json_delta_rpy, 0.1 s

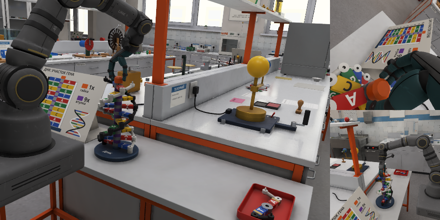R 468 37 302, -4 -14 -99, 4 99 -15, 39, tips 13 13 104, 18 65 105, 3 65 105. Base. Camera -341 -646 487, 83 49 -27, 52 -85 7

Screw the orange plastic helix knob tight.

{"arm": {"rotation": {"roll": 0.2, "pitch": -0.7, "yaw": 11.8}, "grip": 0.47, "thumb": {"thumb_x": -0.2, "thumb_y": 0.9, "thumb_z": 0.0}, "index": {"index_x": 0.0, "index_y": -1.0, "index_z": 0.0}}}
